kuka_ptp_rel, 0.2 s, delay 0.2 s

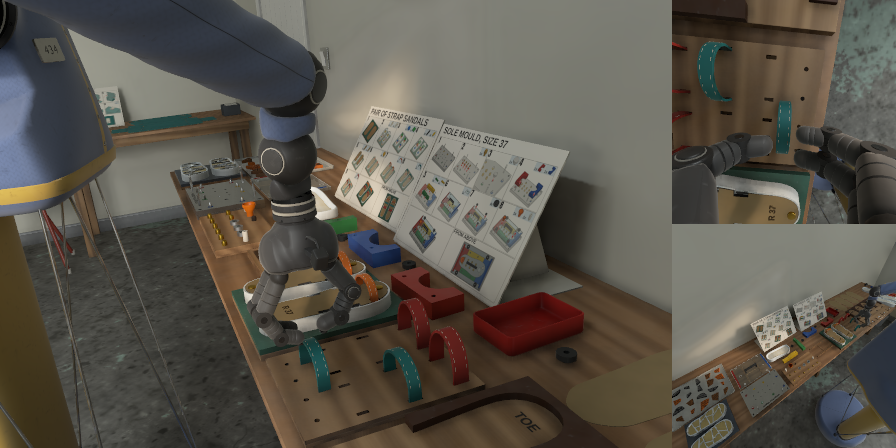R joints 99 63 -123 124 -67 -10 -50, 559 -390 62, 0 0 -100, -95 -31 0, 25, tips 0 -25 158, 15 23 160, -15 23 160. Torso joints 785. Base. Camera 589 -1138 474, 3 95 -32, 99 -6 -9

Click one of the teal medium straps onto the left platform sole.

PTP_REL {A1 -0.90, A2 -0.19, A3 -0.05, A4 -0.54, A5 0.68, A6 -0.46, A7 0.09}
GRIP(24.8)
